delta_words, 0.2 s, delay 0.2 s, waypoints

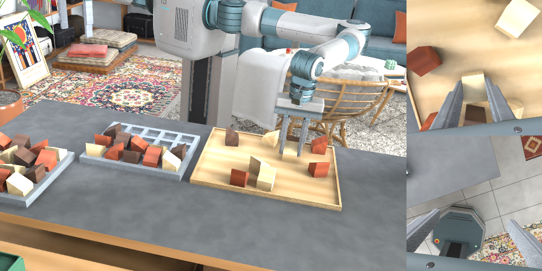R -408 363 1398, 0 100 0, -77 0 64, 128. L 297 581 1039, 0 100 0, -98 0 22, 39. Base. Camera 620, 3 47 88, 100 -7 0

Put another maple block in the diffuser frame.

R right 0 L up 36 tipaway 0 close 12 B500499500
